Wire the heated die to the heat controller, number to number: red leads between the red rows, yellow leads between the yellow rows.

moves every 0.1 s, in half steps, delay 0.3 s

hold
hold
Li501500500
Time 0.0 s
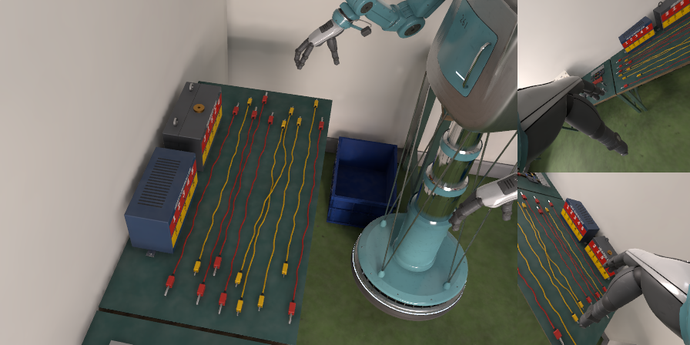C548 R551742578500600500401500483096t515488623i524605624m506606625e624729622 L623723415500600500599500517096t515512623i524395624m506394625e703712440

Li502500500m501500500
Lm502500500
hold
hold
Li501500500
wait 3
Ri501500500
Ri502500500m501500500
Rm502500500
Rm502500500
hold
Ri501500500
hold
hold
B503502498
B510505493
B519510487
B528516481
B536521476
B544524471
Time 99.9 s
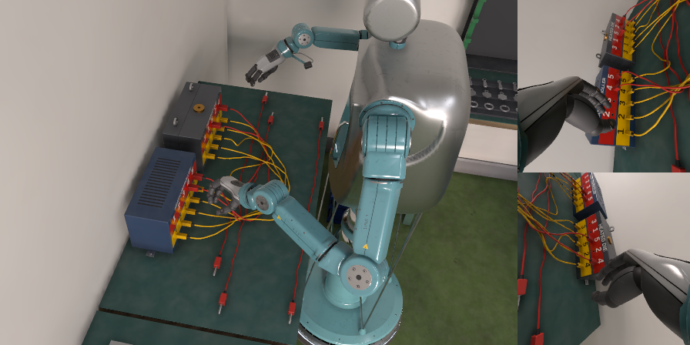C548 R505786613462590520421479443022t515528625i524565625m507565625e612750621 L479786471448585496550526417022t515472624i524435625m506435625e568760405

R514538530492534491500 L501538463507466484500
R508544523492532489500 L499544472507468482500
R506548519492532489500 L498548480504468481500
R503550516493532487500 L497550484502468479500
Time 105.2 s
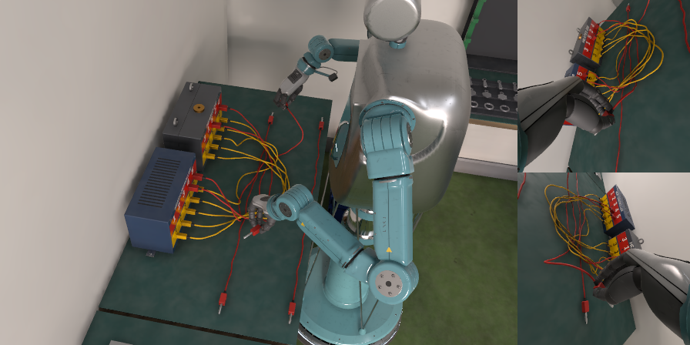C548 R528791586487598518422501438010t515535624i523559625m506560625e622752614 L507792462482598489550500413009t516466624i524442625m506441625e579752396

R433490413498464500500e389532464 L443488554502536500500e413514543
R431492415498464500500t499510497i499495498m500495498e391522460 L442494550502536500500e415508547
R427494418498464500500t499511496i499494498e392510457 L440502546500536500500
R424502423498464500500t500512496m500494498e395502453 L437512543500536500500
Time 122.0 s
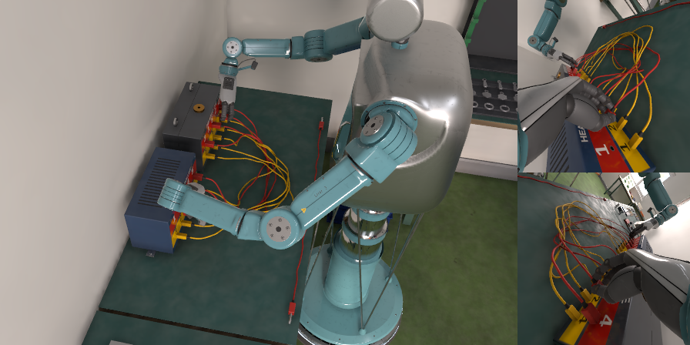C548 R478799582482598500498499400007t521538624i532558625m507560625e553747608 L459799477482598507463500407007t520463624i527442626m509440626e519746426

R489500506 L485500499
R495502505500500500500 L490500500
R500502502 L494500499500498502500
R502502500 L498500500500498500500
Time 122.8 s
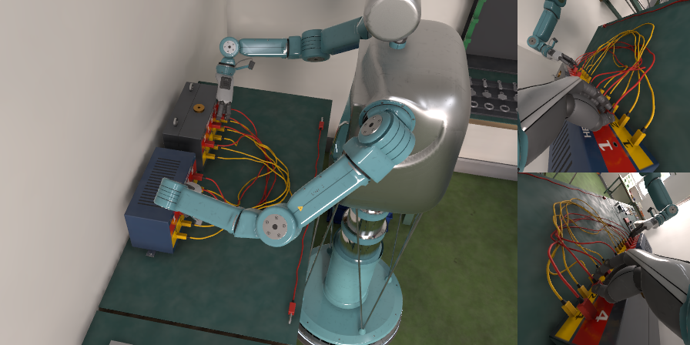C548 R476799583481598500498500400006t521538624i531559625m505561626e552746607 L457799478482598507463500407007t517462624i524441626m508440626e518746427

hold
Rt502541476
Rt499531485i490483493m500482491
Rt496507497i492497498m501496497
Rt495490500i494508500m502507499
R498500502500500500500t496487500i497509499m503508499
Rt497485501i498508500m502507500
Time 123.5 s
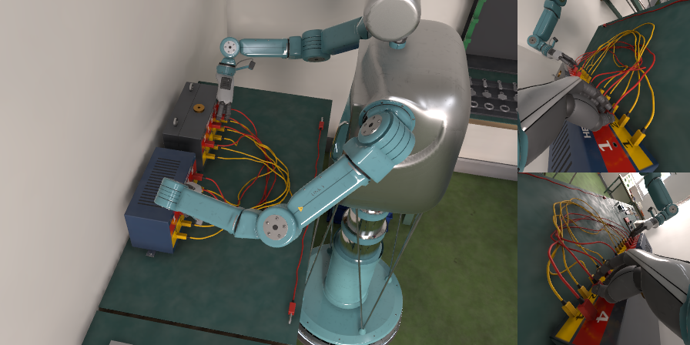C548 R476800582481598500498500400007t519538624i528559626m503560626e552746607 L457799478481598507464500407007t517462624i524441626m508440626e518746426

Rt499493501i499505500m501503500
Rt500498500i500501500
R500500498500502500500t500501500i500499500m500499500
R501502496501510504500
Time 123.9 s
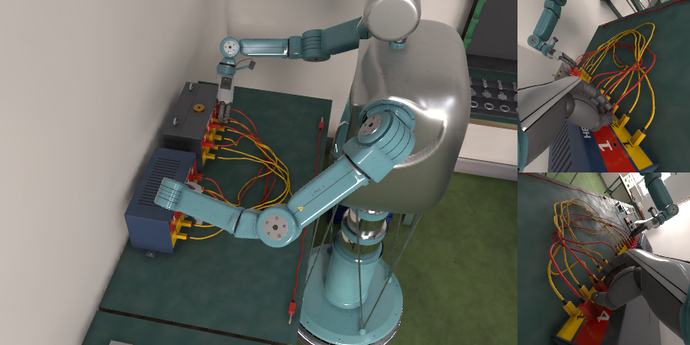C548 R476800583482598500498500400029t515525624i524569625m507569625e552746608 L457799478481598507464500407007t517462624i524441626m508440626e518746426

R503502495501518506500
R505504495501520506500
R507502495501518506500
Rm499502501
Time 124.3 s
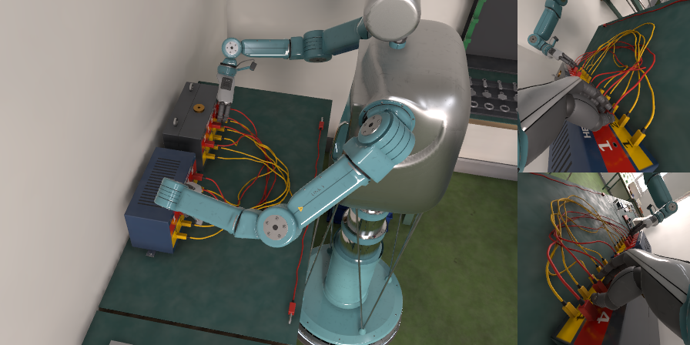C548 R477800582480598502493500400028t515525624i524569625m507568625e553747608 L457799478481598507464500407007t517462624i524441626m508440626e518746426

hold
Rm500503501
hold
R500502500500502500500
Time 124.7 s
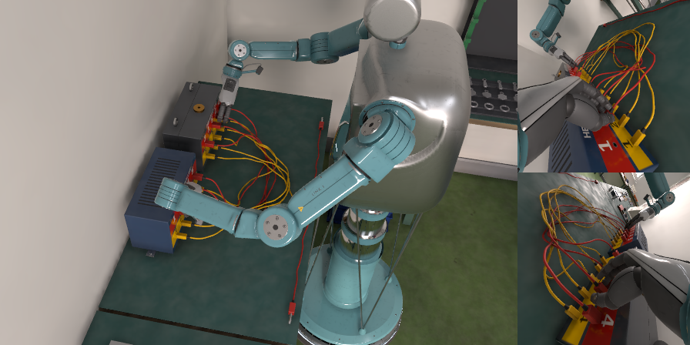C548 R478800582477597504483500401028t515525624i524569625m506567625e559750610 L457799478481598507464500407007t517462624i524441626m508440626e518746426

R500502498500504500500
R499502496500506498500m500503500
hold
Rm500504501
hold
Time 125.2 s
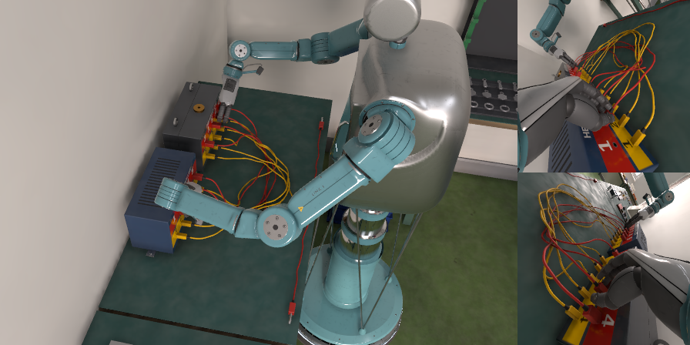C548 R478800582477597504481500402028t515525624i524569625m506567625e560750610 L457799478481598507464500407007t517462624i524441626m508440626e518746426

Rt500505500i500496500m500498501
Rm500497500
Rt500505500i500496500m500496500
R500502500502502500500t500504500i500496500m500495500
Rt500504500i500496500
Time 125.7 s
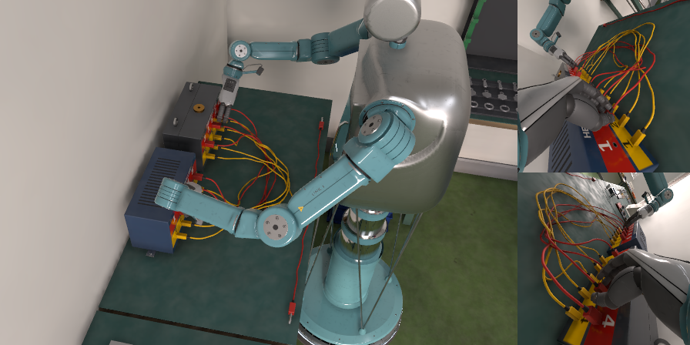C548 R478800582478597504480500402024t515527624i524567625m506566625e560751610 L457799478481598507464500407007t517462624i524441626m508440626e518746426

R500500502500500500500t500504500i500496500m500495500
Rt500502500i500496500m500501500
Rt500499500i500496500m500501500
Ri500496500
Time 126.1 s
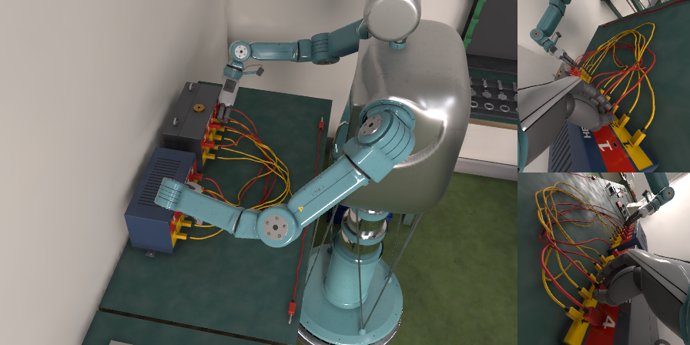C548 R478800581478597505479500402014t515532625i524562625m506561625e560751610 L457799478481598507464500407007t517462624i524441626m508440626e518746426

Rt501508498i500498499m500495498
Rt502520493i498492497m499490496
Rt503525491i498490496m499488495
Rt503527489i498487495m499486494
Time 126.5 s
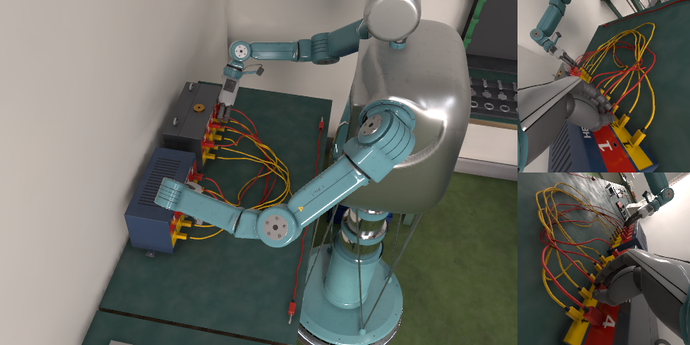C548 R478800581478597505480500402014t515532625i524558626m506562626e560751610 L457799478481598507464500407007t517462624i524441626m508440626e518746426

R498498500500498498500t504530486i497486494m499483492
R494498503t505535482i497484493m499481491
R489498508500502500500t506538479i496482492m500479489
R483496509t507541475i496480490m500477487
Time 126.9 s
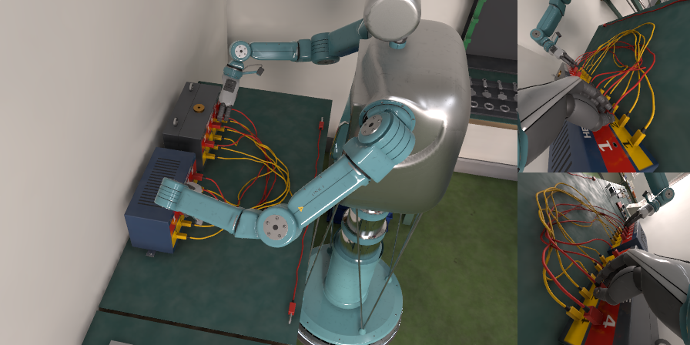C548 R478800582478597505480500402008t515536624i524557625m506561625e560751610 L457799478481598507464500407007t517462624i524441626m508440626e518746426

R478496510501504504500
R476496511m503477488
R478496510t505541475i495479490m498476487
R478498510
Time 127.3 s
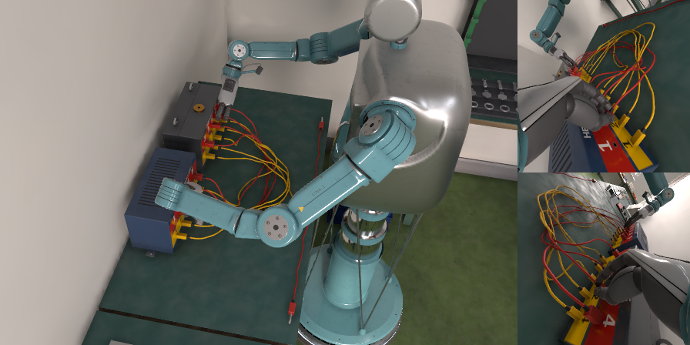C548 R477800582479598504481500402007t515537623i524557625m505561625e559750610 L457799478481598507464500407007t517462624i524441626m508440626e518746426

hold
R479498508
R483498507503502504500
R489498504
R492498501500502502500
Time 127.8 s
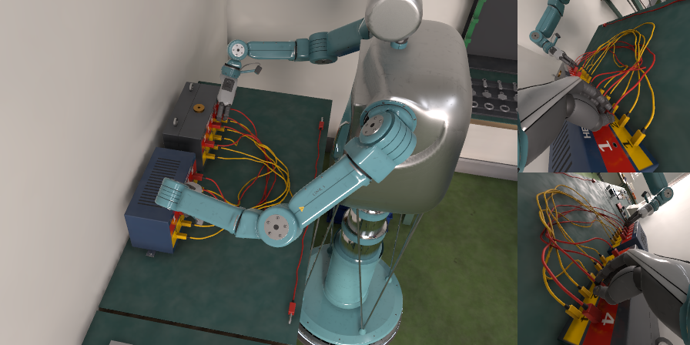C548 R477800582480598504481500402007t517538623i524557625m507562625e558750609 L457799478481598507464500407007t517463624i524442626m507440626e518746427

R494498501 Lt504459477i495525489m497524487
Lt505459476
hold
Lt503464482i494521491m498522489
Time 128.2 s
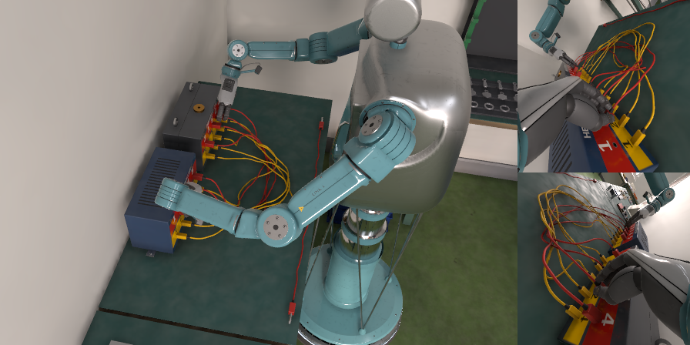C548 R477800582480598504482501402007t516537623i524557625m506561625e558750609 L457799478481598507464500407007t517463624i524442626m507440626e518746426

Lt503461479i494523490m497523488
Rt505538479i496481491m499478489 Lt503465482i496521491m499521489
Rt502521491i498491496m499488494 Lt503481492i501511495m500511494
Rt501499500i501503500m501499499 Lt501501499i502498499m501499498
Rt502491501i504508501m503504500 Lt501508500i503493499m501495498
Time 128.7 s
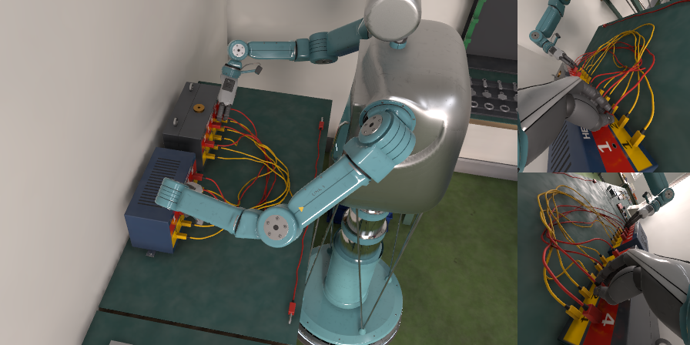C548 R477800582479598504481500402007t516537623i523557625m506561625e558750609 L458799478482598507464500407007t515463624i520442626m505440627e518746426

Rt501490501i502508501 Lt500509500i502493499m501495499
Rt500491501i501508501m502503500 Lt499509501i501494500m501496500
Rt500497500i501503500m501501500 Lt500503500m501498500
Ri500499500 Li500500501m501500500
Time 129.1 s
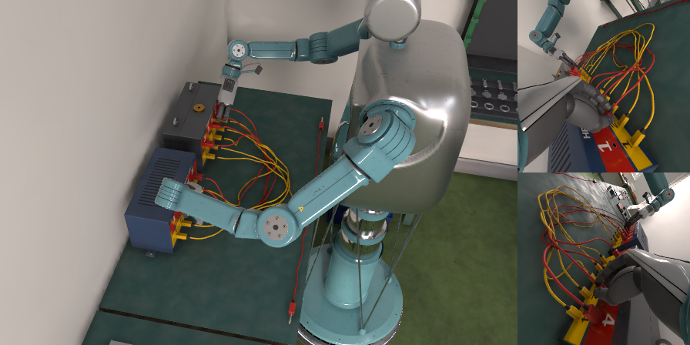C548 R477800582480598504481500402012t515534624i523560625m505564626e558750610 L457799478481598507464500407012t516466624i523439625m506437625e518746426

R502500500t500501500 Lt500499500i500501500m500501500
Rt500501500 L502502500
R504496499500502500500 L504494499
R510484498500504500500 L510482498500498500500
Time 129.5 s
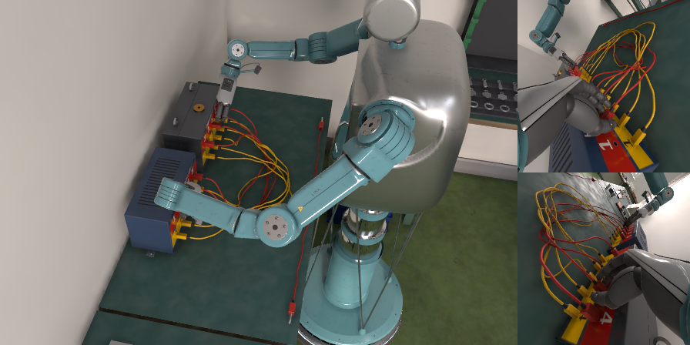C548 R476800582479598505481500402024t515527624i524567626m507566626e558750609 L457799478481598507464500407024t515472624i524433626m507434625e518746426

R516470497500510500500 L518468497500490500500
R524456496500518500500 L523454494500478500500
R535450501500526500500 L533450483500470500500
R551452509500530500500 L547452469500466500500
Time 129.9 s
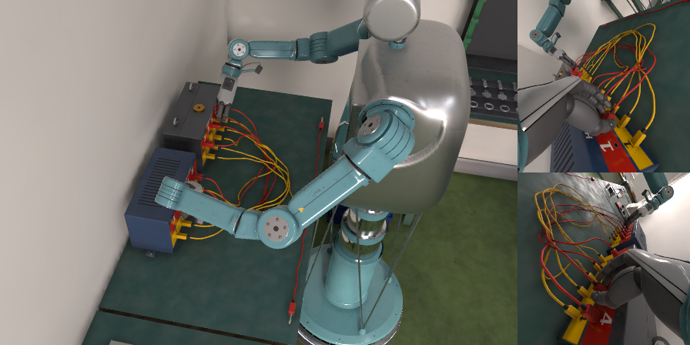C548 R477798582479598505479500402022t515528624i524565626m507566626e559750610 L458798478481598507464500407022t515472624i524434625m507435625e519746425

R564464514500532500500 L559464456500464500500
R573478519500532498500 L564480449500464500500
R577490518498532498500 L565494445500464500500
R578498516498532500500 L564500443502464500500
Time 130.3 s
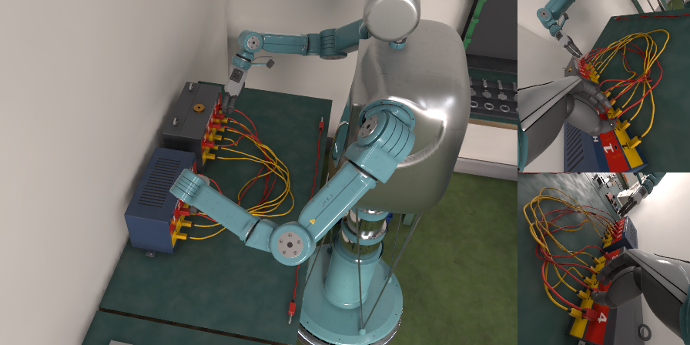C548 R485788583480598509462501407022t515528624i524565626m507566626e569750617 L465788474480598503484499401022t515472624i524434625m507435625e527747413

R580502513500532500500e591490519 L567500445502464498500
R580502511500534498500e590488511 L567500445500462498500
R580502511500534498500e589484507 L565502445500462500500e585454443
R579504509500532500500 L567504445500464500500e587454453
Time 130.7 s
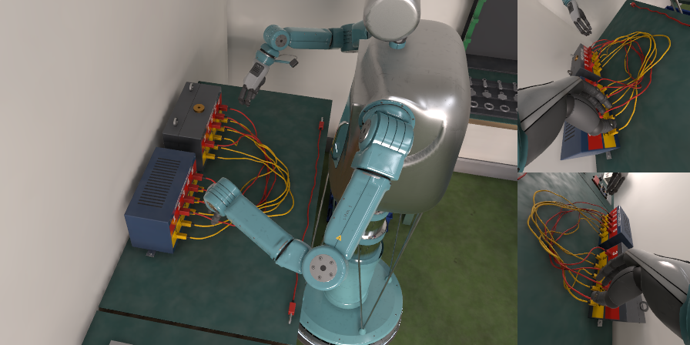C548 R501785586482598513441500419022t515528624i524565626m507566626e588748624 L479785462479598497511499401022t515472624i524434625m507435625e544744396

R579506509500532500500 L567506446500464498500e591464466
R576510512500532500500 L567508446500464498500e603482484
R569522519500532498500 L567510445500464498500e617502504
R562538527502534498500 L566512443498462500500
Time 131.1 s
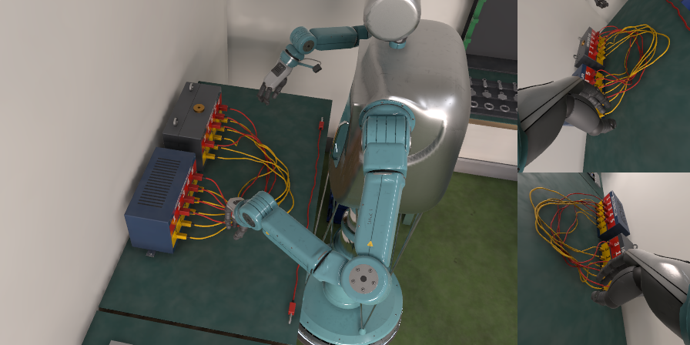C548 R519786589486598516423500436022t515528624i524565626m507566626e608745626 L493785450481598492538500408022t515472624i524434625m507435625e563735383

R562548529502534498500 L564518441498462498500
R568552526500532500500 L561526437498462498500
R574552516500532500500 L560534442498462498500
R579550507502534500500 L562538450498464500500
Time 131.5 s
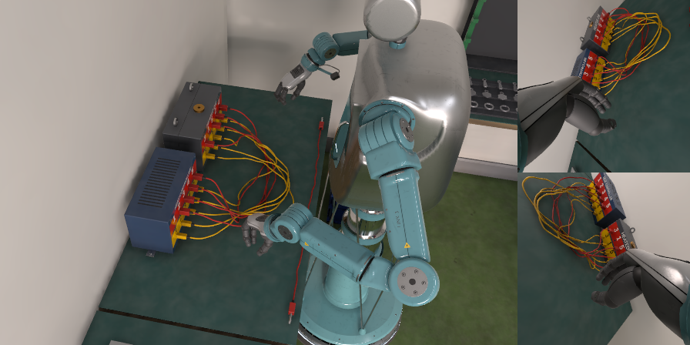C548 R534790593491598519410500457022t515528624i524565626m507566626e627744620 L507787438484598488562501421022t515472624i524434625m507435625e587733383

R573544498502534498500 L555546459500464500500
R565536488502532498500 L546558465500462500500
R552530484500532500500 L536564475500462500500
R538522487500532500500 L527560481498464498500
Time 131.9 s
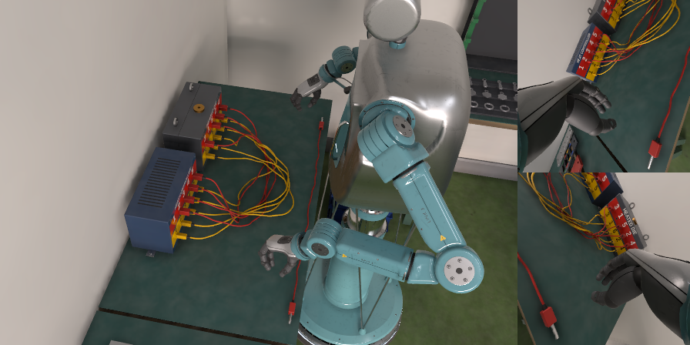C548 R549801597495598521402500480022t515528624i524565626m507566626e645743603 L520793426488598483581500441022t515472624i524434625m507435625e611734394

R525520491500530500500 L520548486498466498500
R513522495500526500500 L513536491500470500500
R508518499500518500500e496510458 L507522497500480500500
R502508500500510500500e498504488 L502508498500490500500
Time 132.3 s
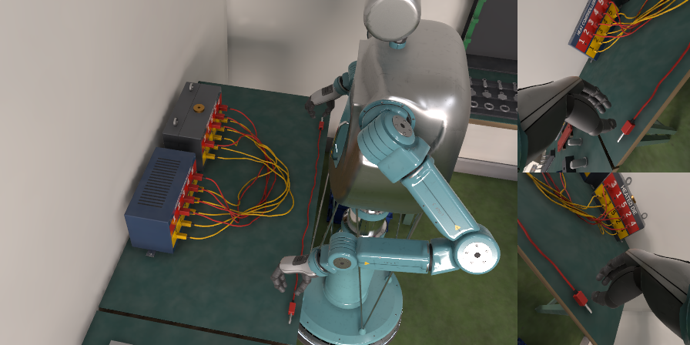C548 R561808594501598521400500504022t515528624i524565626m506566626e655744581 L529806419493598481594500466022t515472624i524434625m507435625e623740410

Re498502500
hold
L500500500
R500506502 L500508500
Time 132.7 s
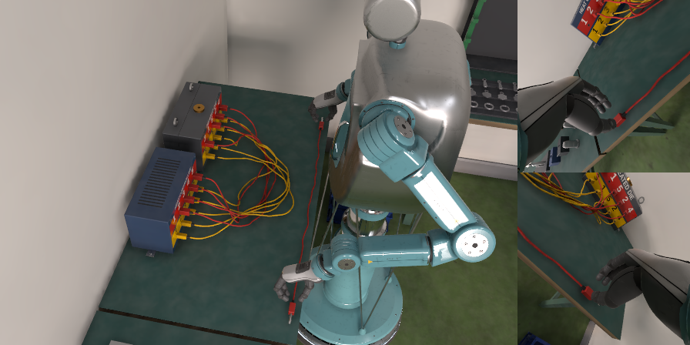C548 R563811594504598521402500519022t515528624i524565626m507566626e655746571 L531811418497598480598500481022t515472624i524434625m507435625e625745421

R500520502500498500500e498500521 L500520500
R500532502e495502527 L498530500
R500538502 L500538500
R500534500 L500536502e491506496
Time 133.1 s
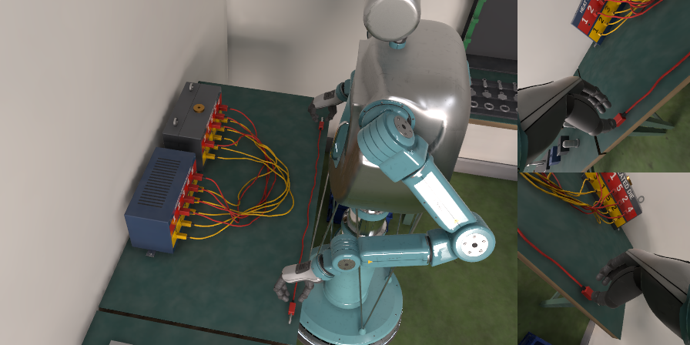C548 R563811594504598521402500519022t515528624i524565626m507566626e655746571 L531811418497598480598500481022t515472624i524434625m507435625e625746421

R500526500 L500528500e493500487
R500516500 L500516500e494500489
L500506500
hold
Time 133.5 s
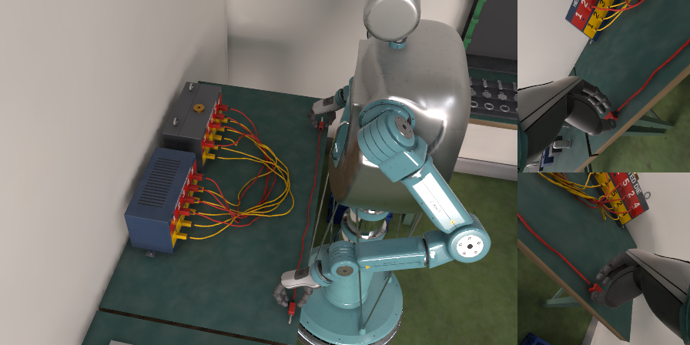C548 R563819594504598521402500518022t515528624i524565626m507566626e653747574 L531819418497598480598500481022t515472624i524434625m507435625e623748421

Ri500501500
Rt500504500i500495500m500494500 Lt500495500i500504500m500505500
hold
Rt500504500i500494500m500494500 Lt500495500i500505500m500505500
R502502500500498498500t500504500i500494500m500494500 Lt500495500i500505500m500505500
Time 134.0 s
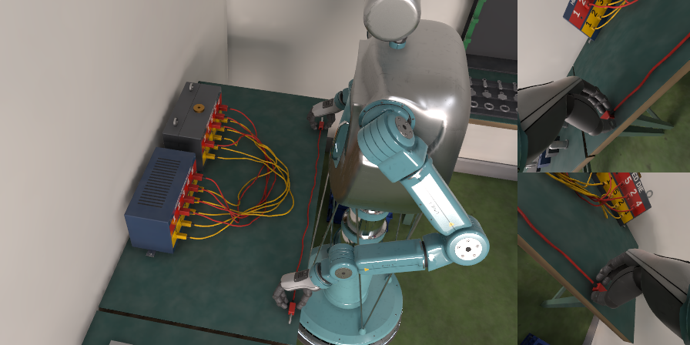C548 R563821594504598521402500518022t515528624i524565625m506566626e653748574 L530821418496598480598500481022t515472624i524435625m507435625e623748420

Rt500499500i500494500m500499500 Lt500501500i500505500m500501500
Rt500501500i500498499m500498499 Lt500501500i500506500
Rt500507498i499497498m500497498 Lt500496499i500501499m500503499
Rt501513496i499496498m499495497 Lt501489497i499502498m499505498
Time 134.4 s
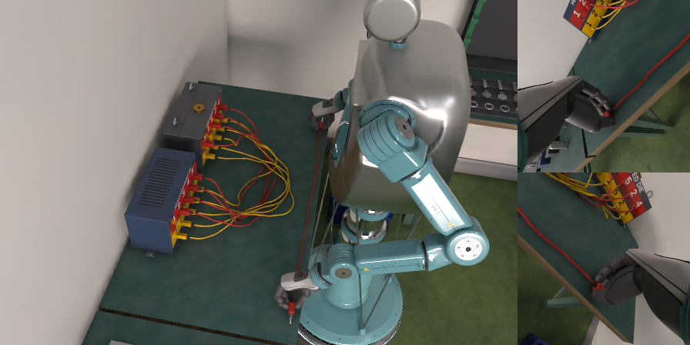C548 R563820594504598521402500517013t515531625i524559626m507559626e653748574 L530820418496598480598500481013t515468625i524440626m507440626e623748420

Rt501515495i499494498m499494497 Lt501484495i499504498m499507497
Rt501513496 Lt501485495i499506498m499507497
R500492500500498500500m500493497 L500494500498504500500
R500478500500494500500i498494498 L500480500498508500500t500487496m500508497
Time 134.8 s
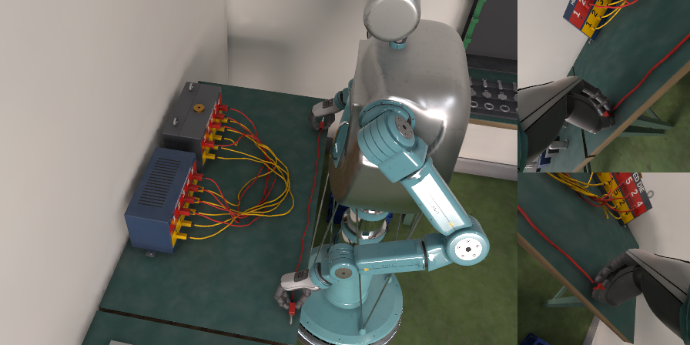C548 R563821594504598521401500517010t516533624i524558625m506559625e653748575 L530821418496598480598500481011t516467624i524441625m506441625e623748420

R490460502500484500500t500509498i498495499m500494498 L494464501500518500500
R476448503500472500500t500507498i499496499m500495498 L484450503500528500500
R456444504500464500500t500508498 L465446511500536500500
R438448504500460500500 L446450518500540500500
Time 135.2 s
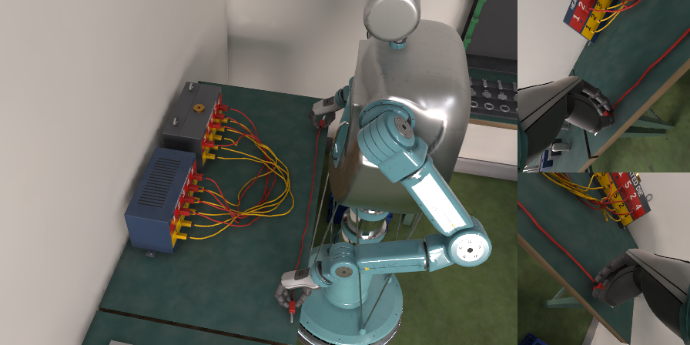C548 R563818594503598520401501514009t516533624i524558625m506559625e654747576 L530818418495598479597500477009t516465624i524442625m506441626e623746418

R423452504500460500500 L435456521500540500500
R419458501500460500500 L431462521500540500500
R417462493500462500500 L432464525502538500500
R419464481498462500500 L431466532502538500500
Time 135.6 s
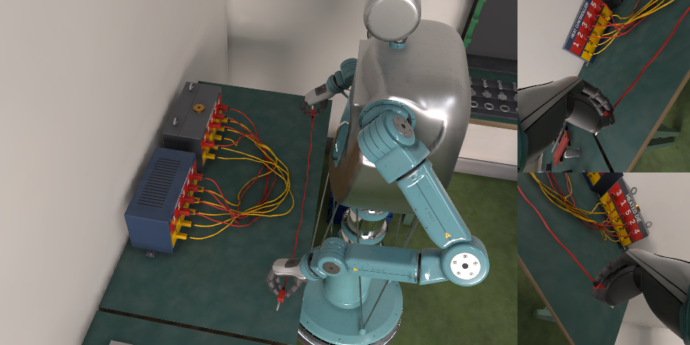C548 R553806595498598521401500487010t516533624i524557626m506558625e649743597 L522807421490598481588500452009t516465624i524442625m507441626e615738400

R423466468498460500500 L434468537500540500500
R427470457500460500500t500510497i499495498 L437468545500540500500
R431472448500462500500t500512497m500494498 L445468551500538500500e389462474
R436474441498462500500t500512496 L450470556502538500500e393464486
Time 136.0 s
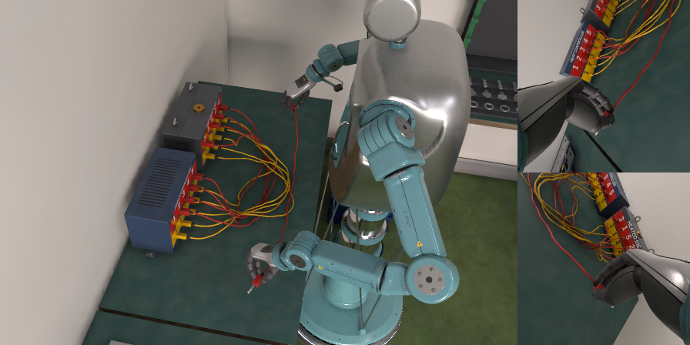C548 R535798592492598519409501459010t516533624i524557626m506558625e629743619 L507799427485598485570500429009t516465624i524442625m507441626e593732384

R439476434498460500500m499493497 L454472560502538500500e411490501
R442476430498460500500 L457474561500538500500e430524517
R442478430498462502500t500509497m499494497 L458476567500540502500e441554534
R440482432498462502500t500511497 L456480569502540502500
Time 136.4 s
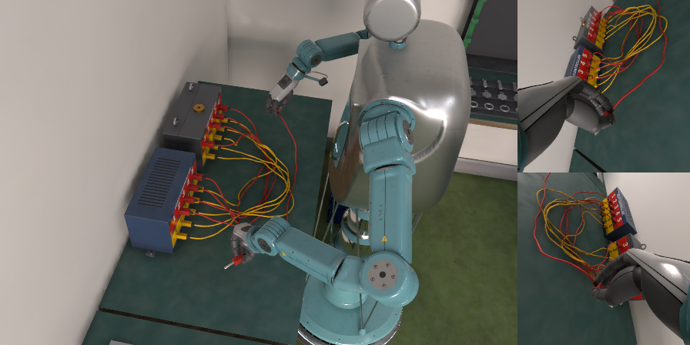C548 R520792581487598517424501435009t516534624i524557625m507559626e608746625 L495793438482598490547499412009t516465624i524442625m507441626e568724378

R437490435498462500500t500508498i499496499m500495498 L454488568502540500500
R433496437498460500500 L445498563500540500500
R427510451498460500500t500510497 L439512552500540502500
R425528469500462500500t500512496i498495498m500494497e420504456 L436528537500538502500
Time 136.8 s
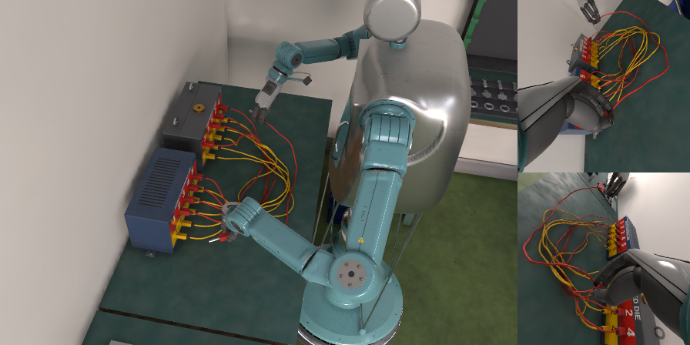C548 R508788566483598512447501416009t516533624i524557625m506558625e588752621 L486789453480598495519499402009t516465624i524442625m507441626e554733384

R430538487500462500500e431500458 L439538524500538500500
R441540501498462500500 L448538514500540500500
R455536509498466502500i499494498 L461532507500534502500
R469528508500476502500 L472524503500524502500
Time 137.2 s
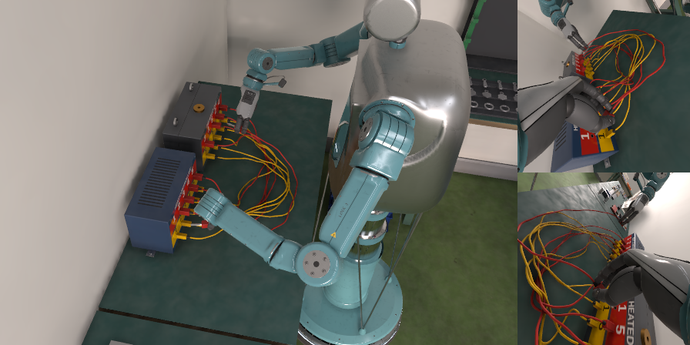C548 R492792556481598506473501404009t516533624i524557625m506558625e569754612 L473793463479598501490499401009t516465624i524442625m507441626e539744399

R482516503502486502500 L484514501500514500500t499488497m499509496
R492506501t499509497i499495498
Rt499507498i499496499m500495498
R500500502500500500500t499508498 L500500500
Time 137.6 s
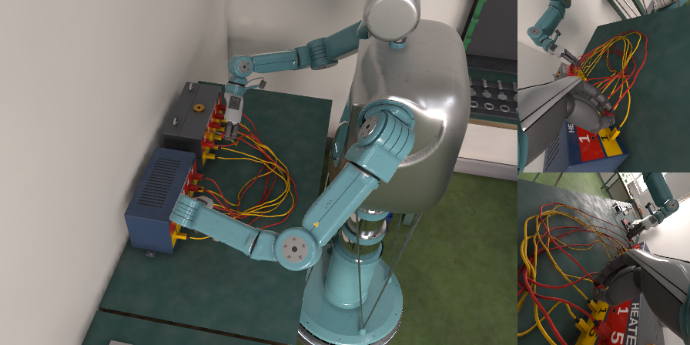C548 R483799557480598501495500400009t516533624i524557625m506558625e558752606 L465799465480598507468500405009t516465624i524442625m506441626e528746410

hold
hold
hold
R500500500500500498500 L498500500500504502500
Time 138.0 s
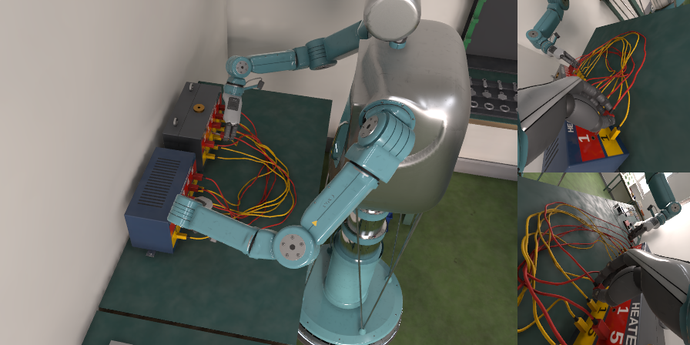C548 R483799557479598501496500400010t515533624i524557625m506558625e556752605 L465799465480598507467500406009t516466625i524442625m506441626e527746412

R500500500499500494500 L496498499500508502500
R496500499499500492500 L496498501500506500500
R494500499499500494500 L498500500
R490500502499498496500 L494502501
R488500502499498496500 L488500502500502500500
